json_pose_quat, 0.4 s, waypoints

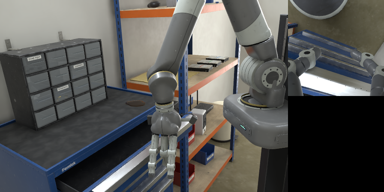R 389 17 897, -7 1 -100, 45 89 -2, 62, tips 0 -44 176, 30 125 157, 0 42 178, -30 125 157. Camera 558 784 1406, -11 -93 -34, -99 14 -6
{"arm": {"position": [0.389, 0.017, 0.897], "rotation": [0.035, -0.230, -0.972, 0.004], "gripper": 0.062, "thumb": [0.000, -0.044, 0.176], "index": [0.030, 0.125, 0.157], "middle": [0.000, 0.042, 0.178], "ring": [-0.030, 0.125, 0.157]}}

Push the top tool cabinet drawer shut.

{"arm": {"position": [0.444, -0.038, 0.896], "rotation": [0.028, -0.227, -0.974, -0.001], "gripper": 0.064, "thumb": [0.000, -0.046, 0.176]}}
